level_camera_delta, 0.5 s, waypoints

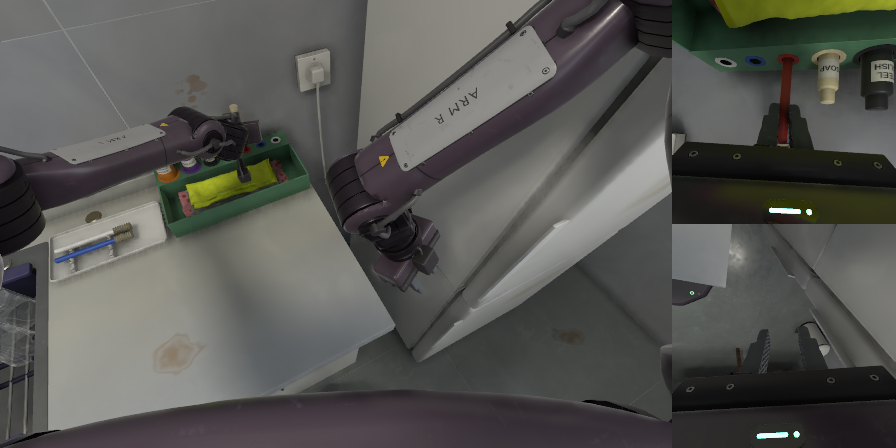R 158 529 242, 47 88 -6, 57 -26 78, 32. L -239 534 641, -16 57 80, -98 0 -19, 11. Base. Camera 658, 0 83 56, 100 0 0

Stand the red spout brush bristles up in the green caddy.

R500500500 L500513500500500500496 B500500500
